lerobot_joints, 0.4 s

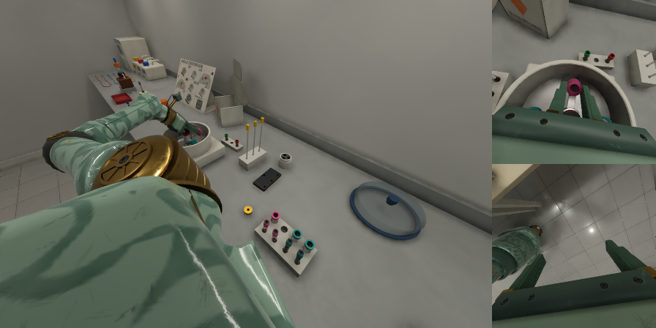R joints 91 31 80 94 48 132 8, 198 -677 197, 0 0 -100, 0 -100 0, 110. L joints 118 133 -105 78 127 -62 -35, 191 777 127, 67 20 -71, 24 -97 -4, 25. Torso joints 287. Base. Head 65 43. Camera 122 75 528, 31 66 -68, 91 -42 0
{"right_j1.pos": 91.5, "right_j2.pos": 31.2, "right_j3.pos": 80.0, "right_j4.pos": 93.7, "right_j5.pos": 48.0, "right_j6.pos": 131.6, "right_j7.pos": 8.3, "right_grip.pos": 100, "left_j1.pos": 117.8, "left_j2.pos": 132.8, "left_j3.pos": -104.6, "left_j4.pos": 77.9, "left_j5.pos": 126.5, "left_j6.pos": -61.8, "left_j7.pos": -34.7, "left_grip.pos": 23, "t1.pos": 287.1, "forward.pos": 0.0, "left.pos": 0.0, "turn_left.pos": 0.0, "pan.pos": 64.9, "tilt.pos": 43.0}

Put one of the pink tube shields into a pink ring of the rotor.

{"right_j1.pos": 91.4, "right_j2.pos": 31.2, "right_j3.pos": 80.0, "right_j4.pos": 93.7, "right_j5.pos": 48.0, "right_j6.pos": 131.6, "right_j7.pos": 8.3, "right_grip.pos": 100, "left_j1.pos": 117.8, "left_j2.pos": 132.8, "left_j3.pos": -104.6, "left_j4.pos": 77.9, "left_j5.pos": 126.6, "left_j6.pos": -61.8, "left_j7.pos": -34.7, "left_grip.pos": 34, "t1.pos": 287.1, "forward.pos": 0.1, "left.pos": -0.1, "turn_left.pos": 0.0, "pan.pos": 64.8, "tilt.pos": 43.0}
